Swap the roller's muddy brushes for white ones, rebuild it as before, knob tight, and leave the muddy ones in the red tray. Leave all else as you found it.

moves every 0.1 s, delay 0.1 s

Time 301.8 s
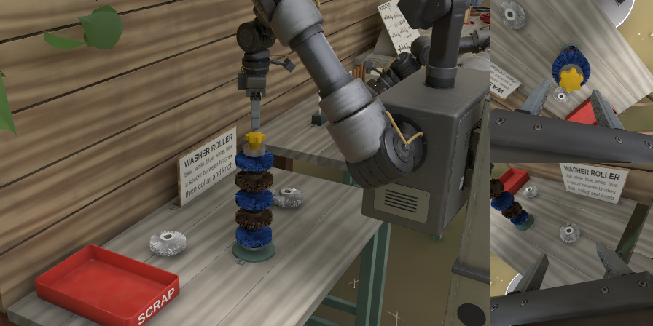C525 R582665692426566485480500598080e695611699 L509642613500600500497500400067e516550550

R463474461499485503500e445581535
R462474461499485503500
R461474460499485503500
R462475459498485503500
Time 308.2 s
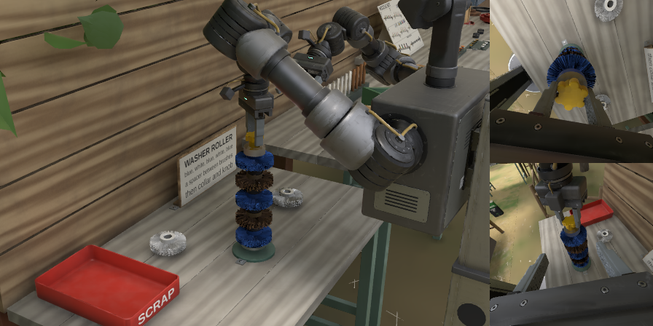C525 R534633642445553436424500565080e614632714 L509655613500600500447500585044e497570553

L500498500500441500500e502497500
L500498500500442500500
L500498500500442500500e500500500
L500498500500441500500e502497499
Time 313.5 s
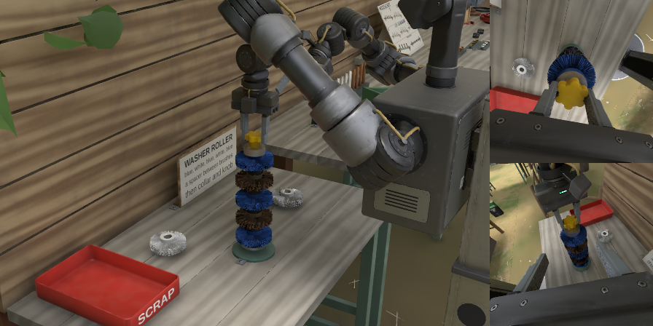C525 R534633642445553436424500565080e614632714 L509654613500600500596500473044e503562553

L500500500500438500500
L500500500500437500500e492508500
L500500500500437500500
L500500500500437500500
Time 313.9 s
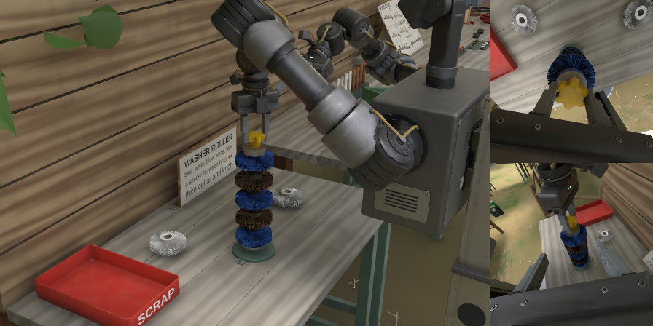C525 R534633642445553436424500565080e614632714 L509654613500600500583500556044e500566553

L500500500500437500500
L500500500500438500500e494508500
L500500500500437500500
L500500500500437500500e499502500
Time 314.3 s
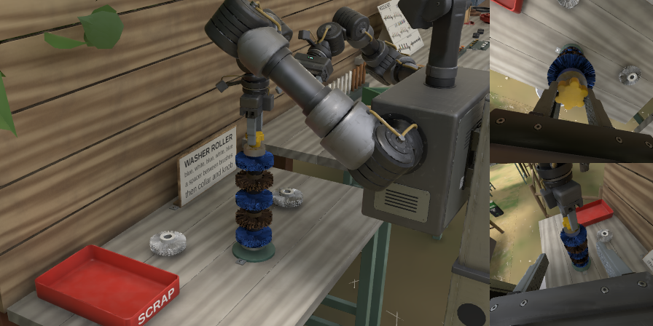C525 R534633642445553436424500565080e614632714 L509654613500600500510500599044e497570553

L500500500500437500500e501499500
L500500500500437500500
L500500500500438500500e501499500
L500500500500437500500
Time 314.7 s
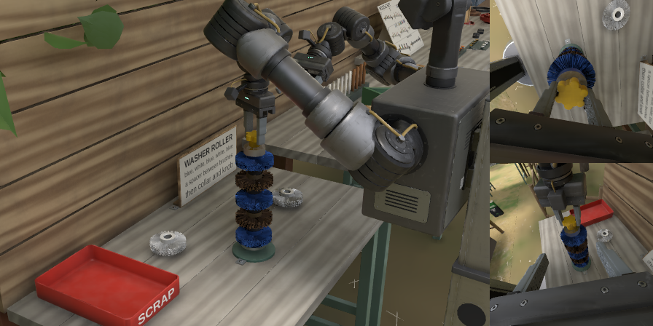C525 R534633642445553436424500565080e614632714 L509654613500600500430500572044e497570553

L500500500500437500500e500500500
L500500500500437500500e501498500
L500500500500437500500
L500500500500437500500e497504501
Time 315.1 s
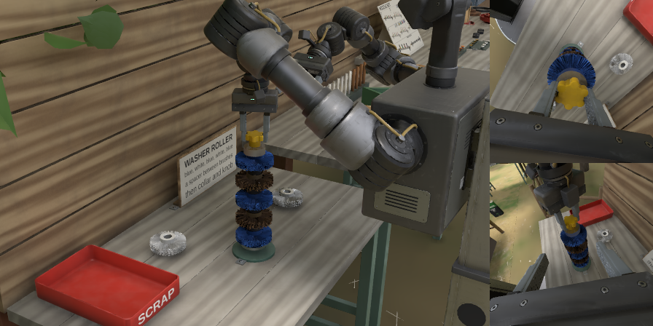C525 R534633642445553436424500565080e614632714 L509654613500600500400500493044e497570553

L500500500500450500500
L500500500500474500500
L500500500500492500500
hold
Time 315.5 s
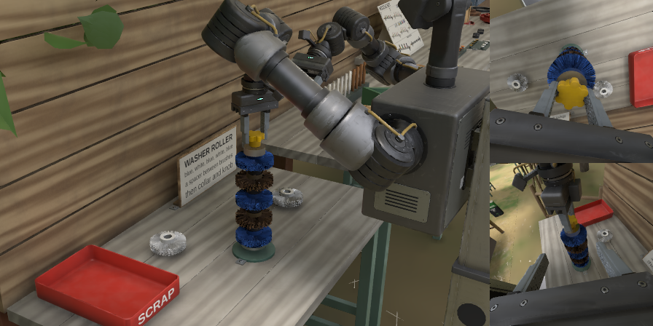C525 R534633642445553436424500565080e614632714 L509654613500600500413500450044e496571553

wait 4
L500501500
hold
hold
L500501500500500500516
hold
hold
hold
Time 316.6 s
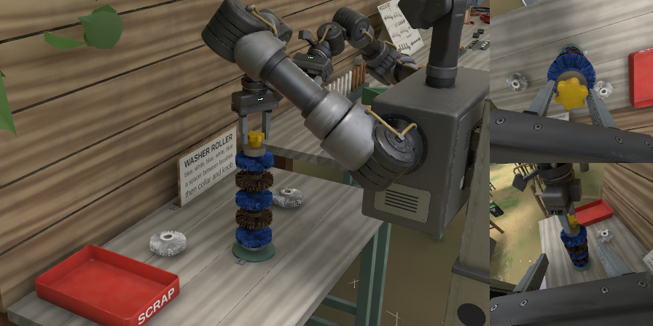C525 R534633642445553436424500565080e614632714 L509654613500600500413500450060e496571553

hold
hold
L500500500500513500500
L500500500500536500500
L500500500500554500500e507491499
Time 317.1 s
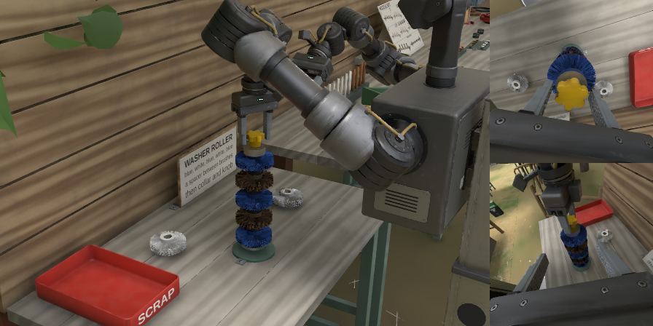C525 R534633642445553436424500565080e614632714 L509654613500600500408500461060e496571553

L500500500500561500500
L500499500500563500500
L500499500500563500500
L500500499500562500500e509489499
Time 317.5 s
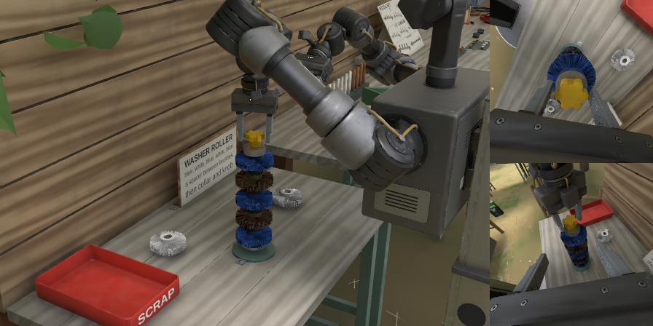C525 R534633642445553436424500565080e614632714 L509654613500600500410500543060e499567553

L500500499500562500500
L500500499500563500500
L500500500500563500500e509490500
L500500500500562500500
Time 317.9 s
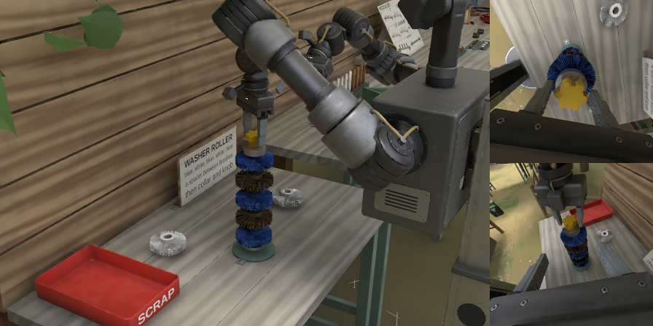C525 R534633642445553436424500565080e614632714 L509654613500600500474500597060e503563553

L500499500501563500500
L501500500501563500500e510491499
L500500500500563500500
L500499500500563500500
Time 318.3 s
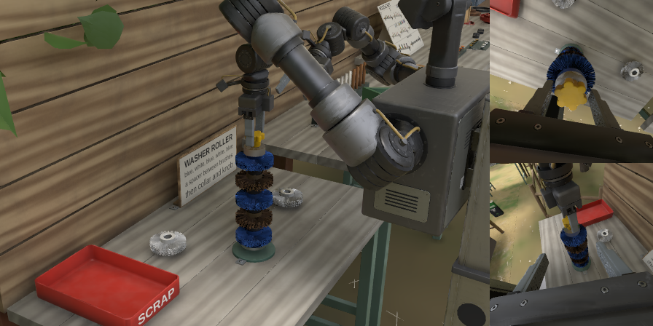C525 R534633642445553436424500565080e614632714 L509654613500600500557500582060e507560553

L500499500500563500500
L500500500500563500500
L500500500500563500500e504496500
L500500500500563500500
